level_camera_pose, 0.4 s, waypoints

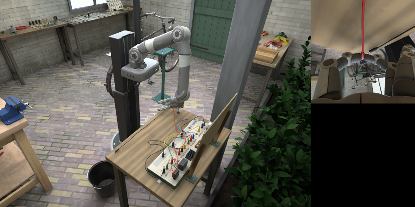R 149 999 1321, -16 82 54, -99 -14 -9, 5, tips 0 -17 158, 30 114 166, 0 11 160, -30 116 164. Base. Camera 1039, 0 59 81, 100 -1 0
R537750580484582554401486491005t500500500i500500500m500500500r500500500 B500500500

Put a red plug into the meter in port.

R537747578483582555401486491000t500504497i500493505m500493497r500490506
